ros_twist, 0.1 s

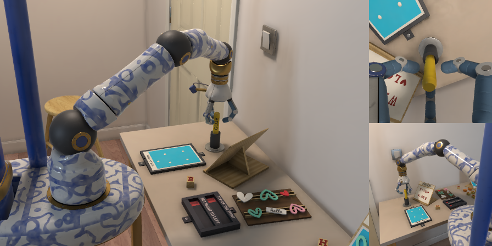R 519 382 109, 0 -1 -100, 76 65 -1, 39, tips 0 -28 132, 24 13 133, -24 14 133. Camera 160 -940 770, 16 88 -44, 99 -17 3

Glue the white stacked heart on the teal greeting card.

twist: {linear: {x: 0.000, y: -0.001, z: 0.178}, angular: {x: 0.00, y: 0.00, z: 0.00}}
gripper: {position: 0.039}
thumb: {thumb_x: 0.000, thumb_y: 0.000, thumb_z: 0.000}
index: {index_x: 0.000, index_y: 0.000, index_z: 0.000}
middle: {middle_x: 0.000, middle_y: 0.000, middle_z: 0.000}
